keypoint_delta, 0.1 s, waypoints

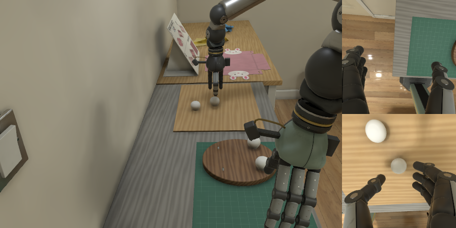R 152 534 1259, -1 100 -1, 11 1 99, 54, tips 0 -36 145, 23 35 146, 0 35 147, -23 34 146. L 160 396 443, -26 97 4, 11 -1 99, 126, tips 0 76 145, 23 -74 147, 0 -74 147, -23 -74 147. Base. Camera 617, -3 45 89, 100 7 0

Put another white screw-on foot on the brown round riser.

R498518500499500495500500504t500500500i500500500m500500500r500501499 L499500500502500500502500500 B499500500
